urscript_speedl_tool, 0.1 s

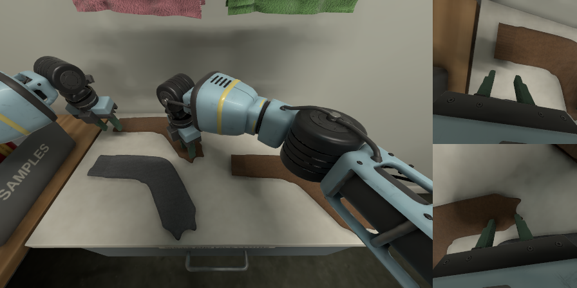R -94 414 348, -1 100 0, 60 0 -80, 41. L -363 381 422, 1 98 22, 100 -1 1, 41. Base. Head 0 48. Camera 1220, 0 74 67, 100 0 0

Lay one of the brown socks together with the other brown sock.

speedl(in_tool([0.000, 0.000, 0.000, 0.00, 0.00, 0.00]), a=5) # right
rq_move(159) # right
speedl(in_tool([0.116, -0.026, 0.092, -0.02, 0.03, 0.00]), a=5) # left
rq_move(160) # left
set_base([0.000, 0.000, 0.00])
set_head([0.00, 0.00])
